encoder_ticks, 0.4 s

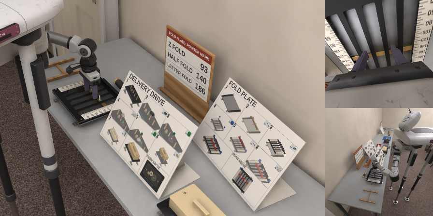R joints -71 88 108 141 106 81 -50, 534 2 842, 1 0 -100, 38 92 0, 66. Torso joints 677. Base. Camera -598 -1050 1909, 69 41 -60, 53 -84 3
1245,3048,3274,3653,3250,2965,1482,66,677,0,0,2048

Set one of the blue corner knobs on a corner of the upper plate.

1373,3062,3196,3625,3178,2997,1466,36,677,0,0,2048
